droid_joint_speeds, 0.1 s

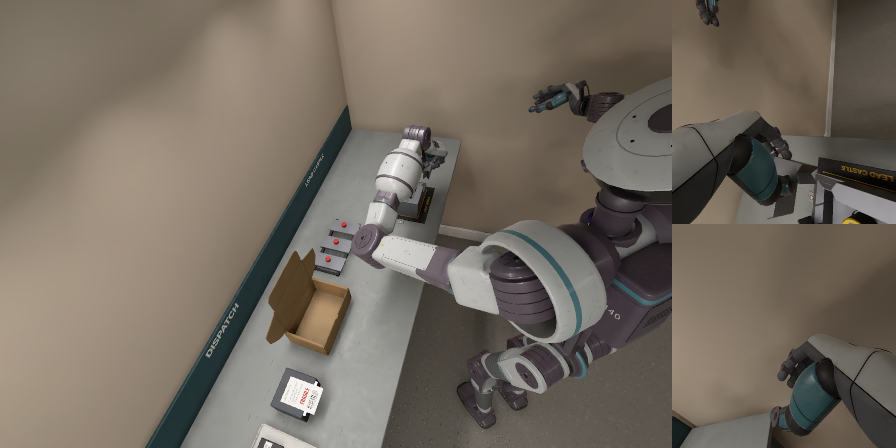R joints 82 92 -83 132 21 -51 147, 613 -426 365, 71 45 -54, 53 -85 0, 43, tips 22 26 153, 34 90 154, 9 89 155. L joints 64 23 -57 89 63 -70 -45, 734 -49 161, 34 10 -94, 0 99 11, 24, tips 22 -37 153, 34 -83 155, 9 -80 154. Torso joints 564. Base. Camera -195 592 1204, 62 -13 -77, -39 -90 -17

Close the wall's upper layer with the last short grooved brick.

[0.00, 0.00, 0.00, 0.00, 0.00, 0.00, 0.00, 0.64, 0.000, 0.000, 0.000, 0.000, 0.000, 0.000, 0.000, 0.000, 0.000, -0.03, -0.01, -0.01, -0.02, -0.02, 0.03, -0.01, 0.93, 0.000, 0.000, 0.000, 0.000, 0.000, 0.000, 0.000, 0.000, 0.000, 0.000, 0.000, 0.000, 0.00]
